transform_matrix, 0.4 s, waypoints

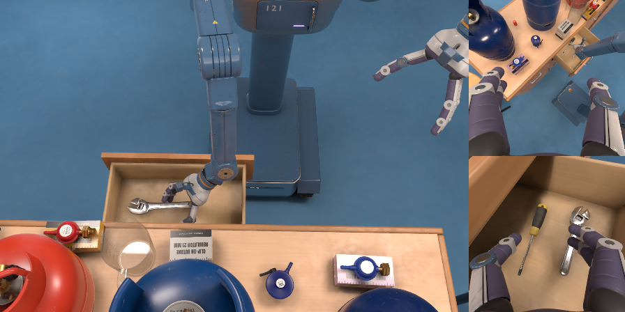R 620 -310 109, 35 -64 -69, -89 -44 -4, 75, tips 0 -50 146, 12 42 147, -12 42 147. L 572 201 651, 35 -46 -82, -75 -66 4, 126, tips 0 75 145, 12 -74 147, -12 -74 147. Camera 1041 -126 1376, -43 -1 -90, -2 100 0
right matrix: 0.282 -0.895 0.346 0.620 -0.629 -0.445 -0.638 -0.310 0.724 -0.038 -0.689 0.109; gripper: 0.075; thumb: 0.000 -0.050 0.146; index: 0.012 0.042 0.147; middle: -0.012 0.042 0.147
left matrix: 0.556 -0.753 0.352 0.572 -0.601 -0.657 -0.456 0.201 0.574 0.042 -0.818 0.651; gripper: 0.126; thumb: 0.000 0.075 0.145; index: 0.012 -0.074 0.147; middle: -0.012 -0.074 0.147

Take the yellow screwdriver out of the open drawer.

right matrix: 0.249 -0.902 0.352 0.653 -0.519 -0.431 -0.738 -0.298 0.817 0.001 -0.576 0.073; gripper: 0.064; thumb: 0.000 -0.043 0.146; index: 0.012 0.040 0.147; middle: -0.012 0.040 0.147
left matrix: 0.549 -0.753 0.363 0.572 -0.600 -0.657 -0.456 0.201 0.582 0.032 -0.813 0.657
